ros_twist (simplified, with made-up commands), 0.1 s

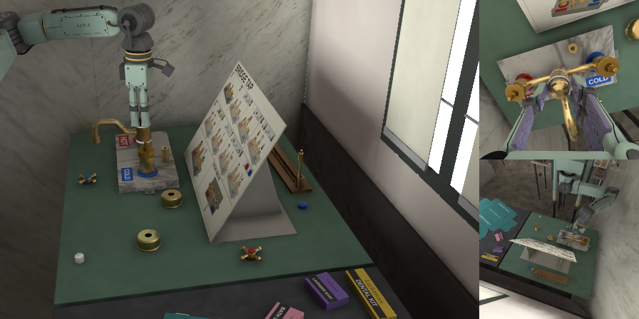R 586 193 896, 0 0 -100, -31 -95 0, 38. Base. Camera 504 -1125 1456, 22 86 -46, 97 -24 2

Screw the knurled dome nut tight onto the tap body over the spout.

twist: {linear: {x: 0.001, y: 0.001, z: 0.010}, angular: {x: 0.00, y: 0.00, z: 0.59}}
gripper: {position: 0.045}
cmd_vel: {linear: {x: 0.000, y: 0.000}, angular: {z: 0.00}}
